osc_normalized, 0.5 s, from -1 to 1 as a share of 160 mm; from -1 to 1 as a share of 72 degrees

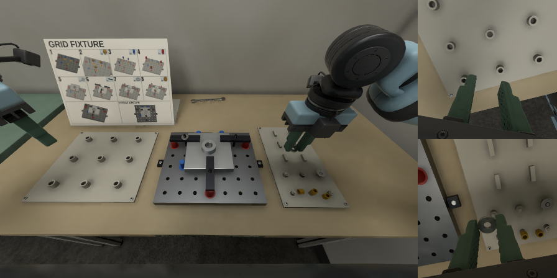R 442 -223 103, -1 0 -100, -1 -100 0, 22. L 425 365 158, 0 0 -100, -51 -86 0, 29. Base. Head 0 48. Camera 215 0 383, 67 0 -74, 0 -100 0

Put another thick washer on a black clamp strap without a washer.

[0.324, 0.625, -0.006, 0.000, 0.000, 0.000, 0.79, 0.000, 0.000, 0.000, 0.000, 0.000, 0.000, 0.48, 0.000, 0.000, 0.000, 0.000, 0.000]
